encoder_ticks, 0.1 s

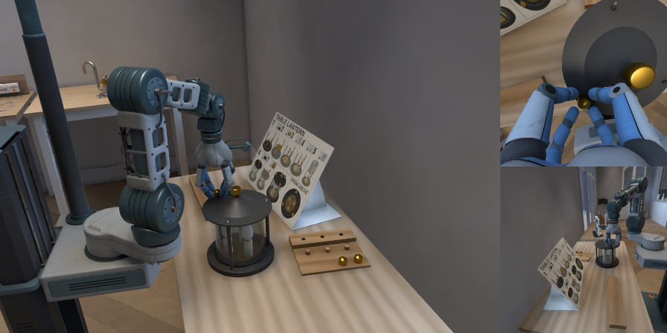R joints 39 -95 -4 124 0 60 -161, 348 129 195, 0 0 -100, -80 -60 0, 33, tips 0 -26 158, 25 0 158, 0 26 158, -25 0 157. Torso joints 591. Base. Camera 307 -974 785, 12 90 -43, 99 -15 -5
2497,962,2000,3458,2052,2733,217,33,0,-26,158,25,0,158,0,26,158,-25,0,157,591,0,0,2048

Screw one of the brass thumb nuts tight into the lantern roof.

2497,962,2000,3458,2052,2733,219,23,0,-21,158,20,0,158,0,21,158,-21,0,157,591,0,0,2048
